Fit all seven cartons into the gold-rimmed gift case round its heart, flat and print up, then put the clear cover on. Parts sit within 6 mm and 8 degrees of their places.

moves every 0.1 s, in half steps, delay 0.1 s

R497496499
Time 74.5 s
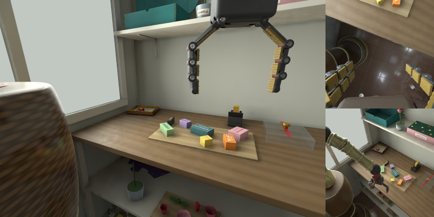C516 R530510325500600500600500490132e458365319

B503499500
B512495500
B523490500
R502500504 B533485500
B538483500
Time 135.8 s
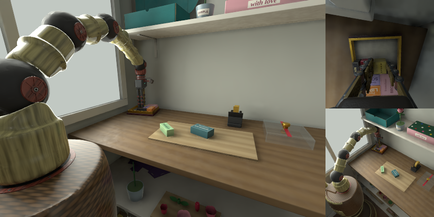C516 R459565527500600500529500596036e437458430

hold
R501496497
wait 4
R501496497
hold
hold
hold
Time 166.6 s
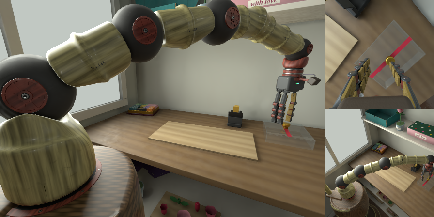C516 R629555412499600500595501531056e535470367

B488473515
B491481511
B495491506
hold
hold
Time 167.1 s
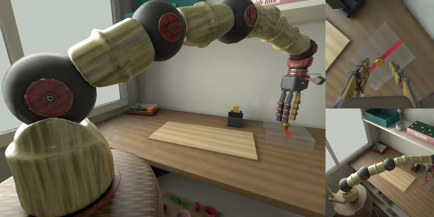C516 R634555415499600500594501534056e542469366

hold
hold
hold
hold
hold
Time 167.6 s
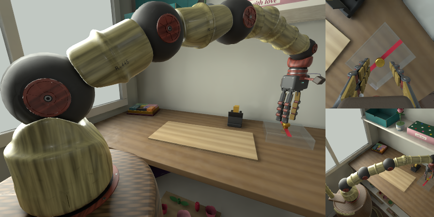C516 R634555415499600500594501534056e542470366

R496510500
R496526502501500497500
R497534499
R497526497499500498468
R497518497
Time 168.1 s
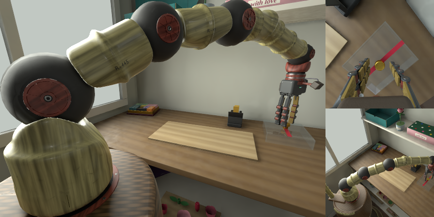C516 R634561415500600500594500534056e542471367

R497514497
hold
R497498497
hold
R497496497
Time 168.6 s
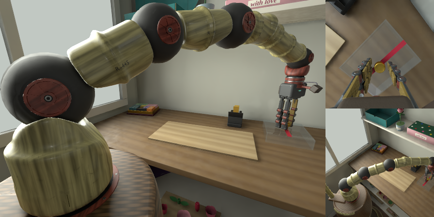C516 R634563415500600500594500534035e542472367

hold
hold
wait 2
R490472492
R477448484
R455442468
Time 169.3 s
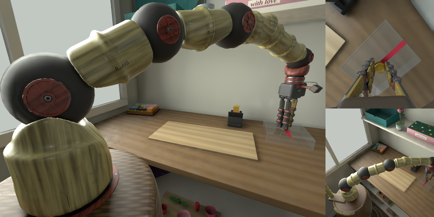C516 R633561414500600500594500534028e541467366

R429458451
R411478440
R405482436
R401486438
R396486442
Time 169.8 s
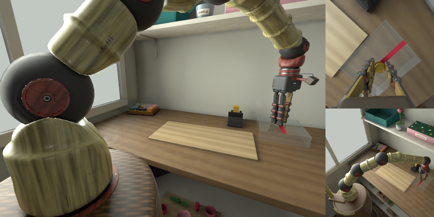C516 R614554402501600500594499534028e525441357

R389486454
R385488469
R382488488499504503500
R381488504499508503500
R383488518501516502500
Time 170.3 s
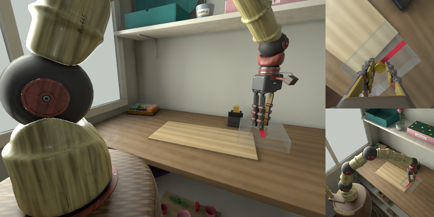C516 R586552394501600500595499532028e507424351

R384490531501522502500
R387490541501528502500
R390492548499530503500
R393490554501530502500
R393492556502528504500
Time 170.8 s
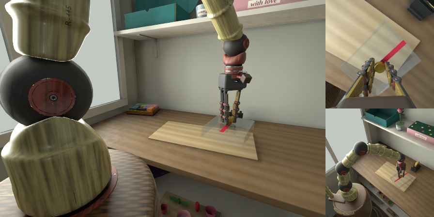C516 R558550404501600500599499511028e491417352

R394490557501528502500
R395492559501530502500
R398490565503530501500
R400492566503530503500
R405490570501528502500
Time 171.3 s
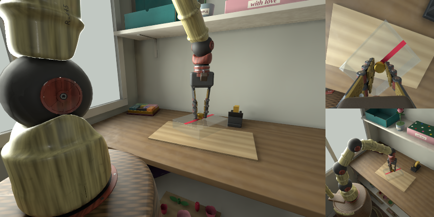C516 R533549419501600500599499486028e479414356

R406494574501528502500
R409494579501530502500
R410492583503530501500
R415492588503530501500
R418494590503528501500
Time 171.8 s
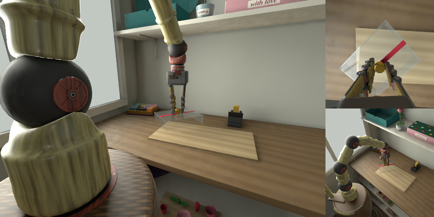C516 R510548438501600500592499462028e471416365

R424494592502528504500
R428494597502530504500
R431494600503530501500
R436494604503530501500
R440494604503528501500
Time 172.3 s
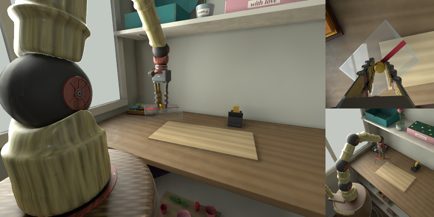C516 R492548462500600499580499440028e466422379

R443494605503528501500
R445498605503530501500
R445496606503530501500
R445496606503528501500
R445496605502528499500
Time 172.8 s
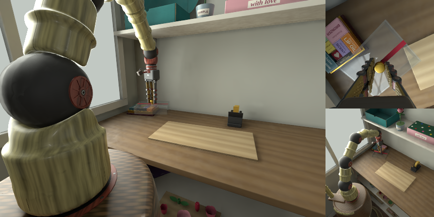C516 R478548489500600499562500421028e462435397

R445496605502520499500
R446498604503510501500
R453498599
R459500587
R467498568
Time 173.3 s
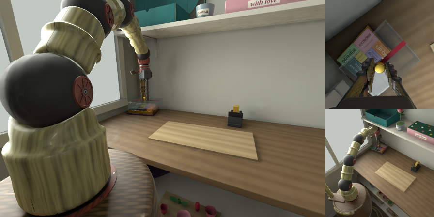C516 R466548515500600499552499415028e456455415

R478498543
R489496520
hold
R499494498
hold
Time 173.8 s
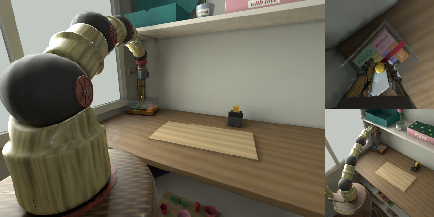C516 R462549524500600500552500415028e455462419

hold
hold
hold
R505496496
R506496495
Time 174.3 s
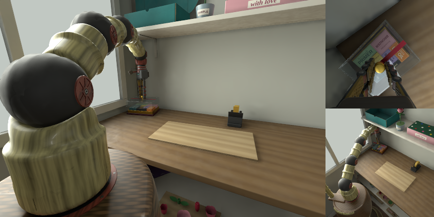C516 R462549524500600500552500415028e455463419

hold
hold
hold
R500502496497500499500
R500508496
R500514496
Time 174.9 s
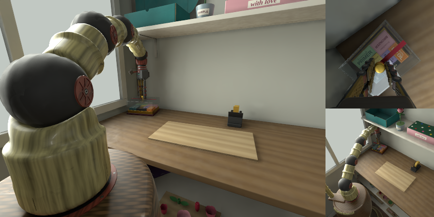C516 R462549524500600499552499415028e455464420

R500516496
R500518496
R500520496
R501520497
R500520496
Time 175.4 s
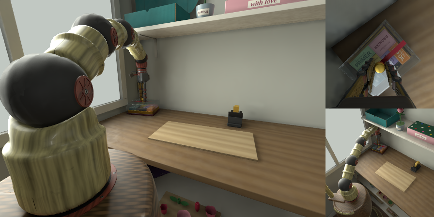C516 R462555524500600499552499415028e455466420

R500518496
R500514496
R500510496
R501506497
R501502497
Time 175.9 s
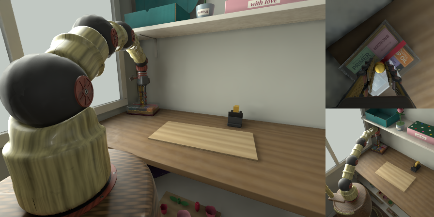C516 R462560523500600499552499415028e455468421

hold
hold
R500500496500500500517
hold
hold
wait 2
